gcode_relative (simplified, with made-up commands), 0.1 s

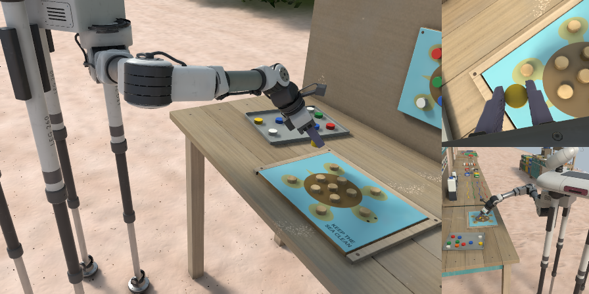R 809 129 97, 58 24 -77, 38 -92 0, 29. Base. Camera 866 -817 570, -30 82 -49, 93 35 3

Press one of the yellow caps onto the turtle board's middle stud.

G91 G1 X12.6 Y-20.0 Z-3.3 A0.1 B0.0 C-1.9 S0.0
